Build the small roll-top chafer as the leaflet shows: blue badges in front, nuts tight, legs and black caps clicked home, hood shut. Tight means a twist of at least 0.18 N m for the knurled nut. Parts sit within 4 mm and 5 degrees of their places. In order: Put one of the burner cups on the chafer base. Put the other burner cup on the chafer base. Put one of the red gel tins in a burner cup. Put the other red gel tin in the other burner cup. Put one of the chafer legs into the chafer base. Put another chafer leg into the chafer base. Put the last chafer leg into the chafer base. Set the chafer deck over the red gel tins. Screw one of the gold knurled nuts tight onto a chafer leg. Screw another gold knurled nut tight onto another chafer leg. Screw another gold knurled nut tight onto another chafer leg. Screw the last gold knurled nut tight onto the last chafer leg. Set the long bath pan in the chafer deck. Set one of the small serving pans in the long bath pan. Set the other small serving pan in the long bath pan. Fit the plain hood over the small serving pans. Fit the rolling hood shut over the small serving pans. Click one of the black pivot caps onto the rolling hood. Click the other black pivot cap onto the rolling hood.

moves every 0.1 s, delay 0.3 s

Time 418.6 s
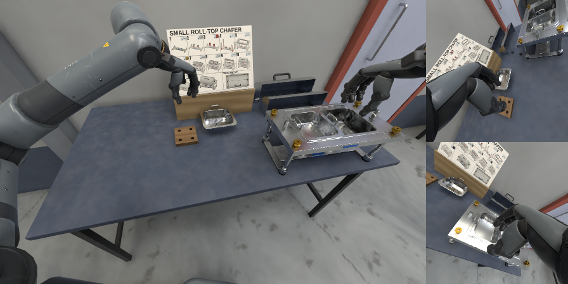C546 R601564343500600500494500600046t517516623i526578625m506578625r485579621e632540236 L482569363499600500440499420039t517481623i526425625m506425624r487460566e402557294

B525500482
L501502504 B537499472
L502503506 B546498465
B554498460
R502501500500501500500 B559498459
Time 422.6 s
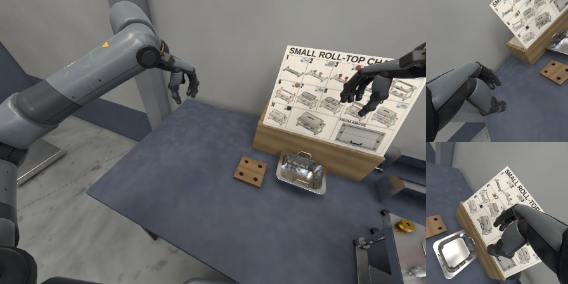C546 R601564343501600500494500600046t517516623i526578625m506578625r485579621e632540236 L482569363500600500440500420039t517481623i526425625m506425624r487460566e402557294

hold
hold
R502513497502494501500
R505526494504487503500
R506532492505484504500
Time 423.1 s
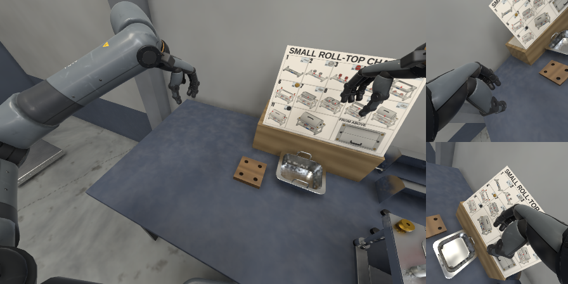C546 R601564343500600500494500600046t517516623i526578625m506578625r485579621e632540236 L482569363500600500440499420039t517481623i526425625m506425624r487460566e402557294

R505533492506483504500
R505534493506483503500
R506533494505484503500
R507533494505484504500
R507534493506483504500
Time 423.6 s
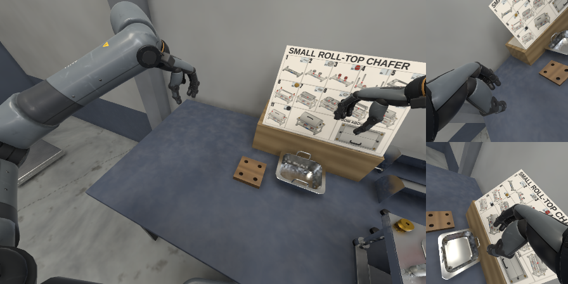C546 R603581339493599509465490593046t517516623i526578625m506578625r485579621e630531225 L482569363500600500440500420039t517481623i526425625m506425624r487460566e402557294

R507534493506483503500
R506534493505483503500
R506534493505483503500
R506534493505483504500e505536505
R506533493505483503500
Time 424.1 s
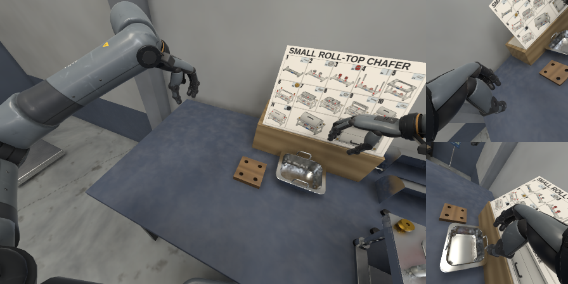C546 R606600336482597515439477576046t517516623i526578625m506578625r485579621e632539226 L482569363500600500440500420039t517481623i526425625m506425624r487460566e402557294

R507534493505483503500
R507535493505484503500
R505536494504485503500
R503534497503489502500
R502531498502495501500
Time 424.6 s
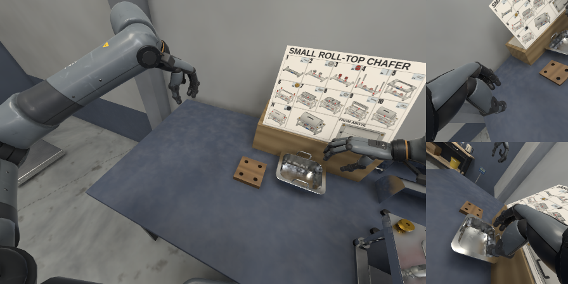C546 R610619332470594517421466550046t517516623i526578625m506578625r485579621e633561230 L482569363500600500440500420039t517481623i526425625m506425624r487460566e402557294

R501519499500498500500
R500507499
R500501500
hold
R500500500
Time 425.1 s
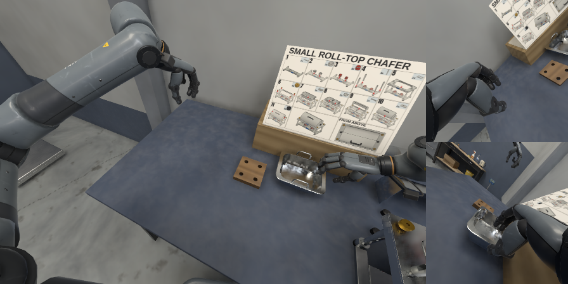C546 R610632331466593516416462540046t517516623i526578625m506578625r485579621e631572234 L482569363499600500440499420039t517481623i526425625m506425624r487460566e402557294

hold
R500501500
R500509500e499503502
R500518501501499500500i500499500m500499500r500499500e497508505
R499520502e496511506
R496518503t500502500e496510506
R494517503t500501500i500499500r500499500
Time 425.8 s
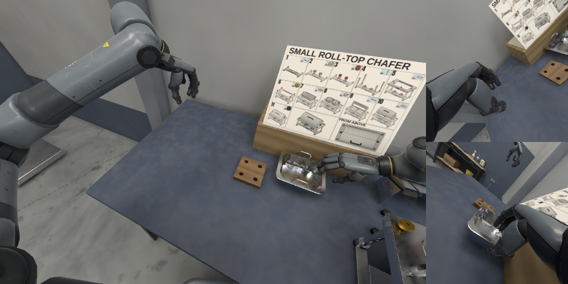C546 R610635331466593516416463540046t517516623i526578625m506578625r485579621e630574236 L482569363500600500440500420039t517481623i526425625m506425624r487460566e402557294

R494516502
R496509501
hold
R500500500
Rt500503500i500496500m500497500r500498500
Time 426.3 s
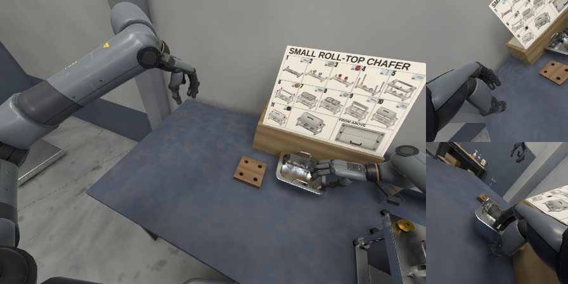C546 R608645332466593516416462539044t517516624i526577625m506577625r485577621e628579238 L482569363500600500440500420039t517481623i526425625m506425624r487460566e402558294

Rt500505500i499494500m500495500r500495500
Ri499494500m500495500
Rt500504500i499494500m500495500r500495500
Rt500504500i499494500m500495500r500496500
Rt500504500i499493500m500495500r500496500
Rt500504500i499493500m500495500r500496500
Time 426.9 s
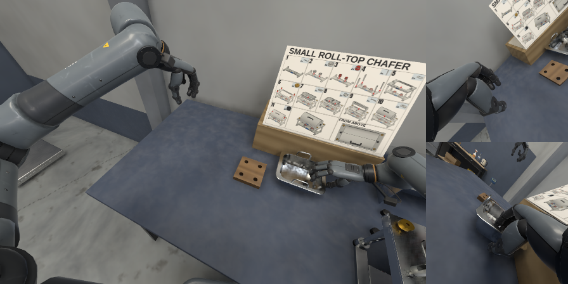C546 R608645332466593516416462539034t517521624i526571625m506572625r485573621e628579238 L482569363499600500440499420039t517481623i526425625m506425624r487460566e402558294

Rt500504500i499493500m500495500r500496500
Rt500504500i499493499m500495500r500496500
Rt500504500i499493499m500495500r500496500
Rt500505500i499494500m500495500r500496500
Rt500505500i500499500m500495500r500496500
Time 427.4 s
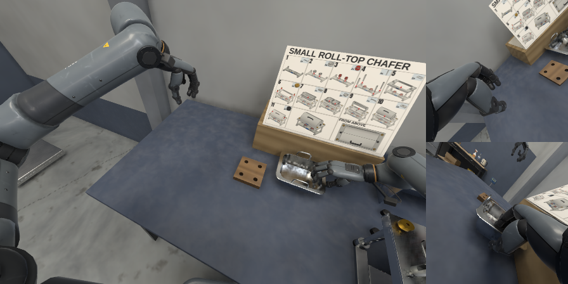C546 R608645332466593516416462539021t517526624i525561625m506565625r486567621e628579238 L482569363499600500440500420039t517481623i526425625m506425624r487460566e402558294

Rt500505500i500501500m500495500r500496500
Rt500505500i500501499m500494500r500496500
Rt500505500m500494500r500496500
Rt500505500m500499500r500496500
Rt500505500m500501499r500496500
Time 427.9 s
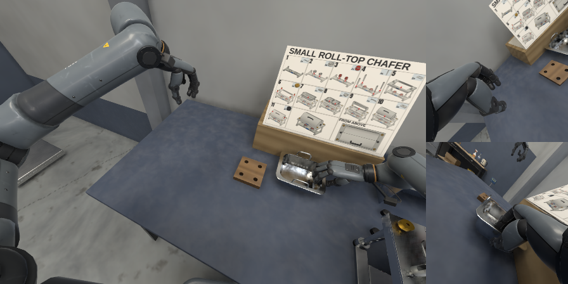C546 R608645332466593516416462539007t517533624i524557625m506557625r486560621e628579238 L482569363500600500440500420039t517481623i526425625m506425624r487460566e402558294

Rt500505498i500498499m500496498r501494500
Rt502515494i499492497m500492497r501493499
Rt503525489i499487495m500490496r500496498
Rt504528486i499487494m500490495r500495498
R500497500
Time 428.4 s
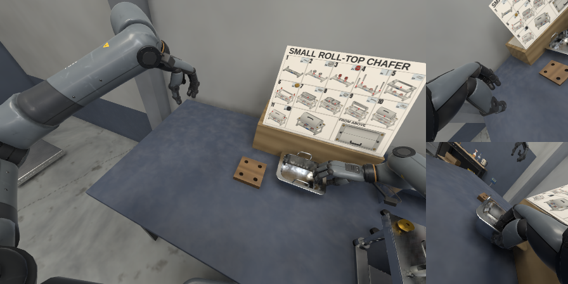C546 R608645332466593516416462539000t517538624i524556624m506554625r487555622e628579238 L482569363499600500440499420039t517481623i526425625m506425624r487460566e402558294

R500486500502500504500t504527487
R501472500503500507500
R501458499502500506500m500490495r500494497
R500449500e509474493
R500446500500500500500
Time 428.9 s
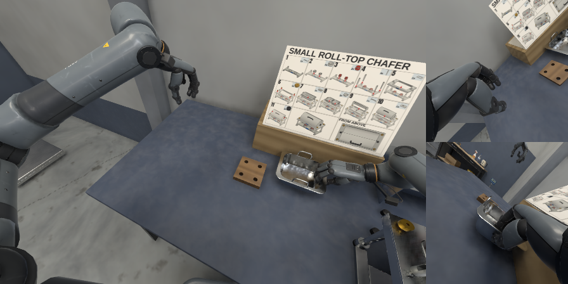C546 R608641332463591518417459538000t517540623i524554623m506553625r487554622e629578237 L482569363499600500440499420039t517481623i526425625m506425624r487460566e402557294

R499446500500500499500
R499446500500500499500
R499447500
R499446500499500499500t504525488i499485494
R499446499499500499500e502482496
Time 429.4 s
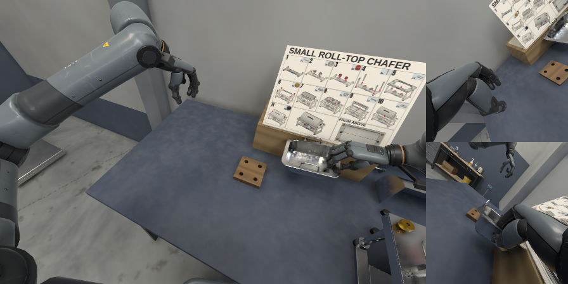C546 R608613332461590518418457537000t517540623i524555624m506554625r487555622e633563233 L482569363499600500440499420039t517481623i526425625m506425624r487460566e402557294

R499447499500500499500e501482499
R500447499500500499500i499484493r500497499
R500447500499500499500
R499448500
R499454500500500499500
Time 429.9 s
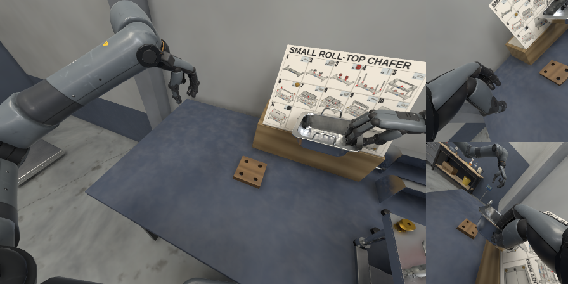C546 R608583332464592517417461538000t517540623i524556624m506553625r487552620e633551231 L482568363499600500440499420039t517481623i526425625m506425624r487460566e402557294

R500462500e499491507
R500478499500500500500e499493503
hold
R500500500
hold
